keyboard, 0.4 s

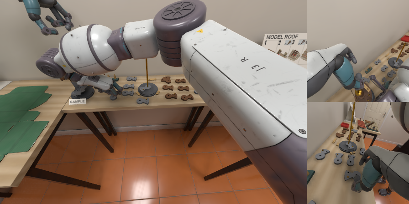R -224 394 429, 8 96 28, 98 -2 -21, 27, tips 25 25 133, 25 91 135, 9 55 93. L -375 129 513, 27 96 -8, -28 0 -96, 26, tips 24 -26 134, 25 -90 135, 8 -54 93. Base. Camera 433, 0 73 68, 100 0 0

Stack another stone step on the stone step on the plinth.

R> a5 f2 e1 L> a1 r1
